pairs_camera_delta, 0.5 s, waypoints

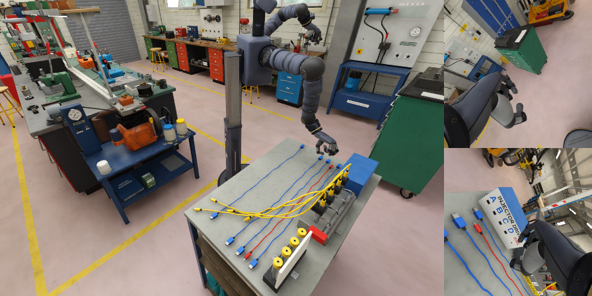R 551 44 1074, -2 98 20, 85 12 -52, 9, tips 17 29 107, 18 65 108, 6 43 74, -10 40 66, -22 39 60. L 580 -657 1307, 4 81 59, -98 15 -13, 13, tips 17 -27 106, 17 -67 107, 6 -43 74, -10 -40 66, -21 -39 60. Base. Camera 807, -4 -81 -59

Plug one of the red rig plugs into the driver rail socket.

R: position x=+47 y=+15 z=+68 rotation rx=+26.5 ry=+12.9 rz=+1.7 grip=-1 thumb thumb_x=+0 thumb_y=+0 thumb_z=+0 index index_x=+0 index_y=+0 index_z=+0 middle middle_x=+0 middle_y=-1 middle_z=+1 ring ring_x=+0 ring_y=+0 ring_z=+0 little little_x=+1 little_y=+0 little_z=-1 | L: position x=+0 y=+0 z=+0 grip=+1 thumb thumb_x=-1 thumb_y=+1 thumb_z=+0 index index_x=+0 index_y=+1 index_z=+0 middle middle_x=+0 middle_y=+0 middle_z=+0 ring ring_x=+0 ring_y=+0 ring_z=+0 little little_x=+0 little_y=+0 little_z=+0 | base forward=+0 left=+0 turn_left=-0.1
